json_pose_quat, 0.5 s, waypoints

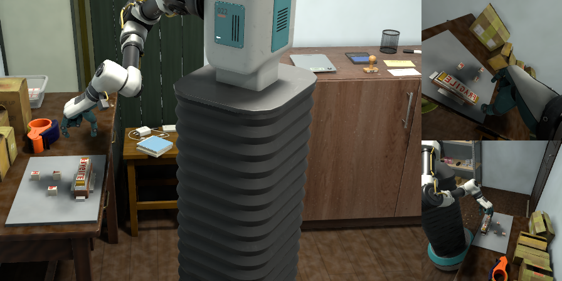R 199 -437 922, -18 -15 -97, 64 -77 0, 41, tips 15 8 124, 15 85 125, 6 43 74, -10 40 66, -21 39 59. Base. Camera 1288 748 1712, -74 -49 -46, -56 83 1
{"arm": {"position": [0.199, -0.437, 0.922], "rotation": [0.040, 0.933, 0.338, -0.113], "gripper": 0.041, "thumb": [0.015, 0.008, 0.124], "index": [0.015, 0.085, 0.125], "middle": [0.006, 0.043, 0.074], "ring": [-0.010, 0.040, 0.066], "little": [-0.021, 0.039, 0.059]}, "base": [0.000, 0.000, 0.000]}

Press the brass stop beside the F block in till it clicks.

{"arm": {"position": [0.200, -0.436, 0.925], "rotation": [0.043, 0.933, 0.339, -0.117], "gripper": 0.042, "thumb": [0.015, 0.007, 0.124], "index": [0.015, 0.086, 0.125], "ring": [-0.010, 0.040, 0.065], "little": [-0.021, 0.039, 0.060]}}
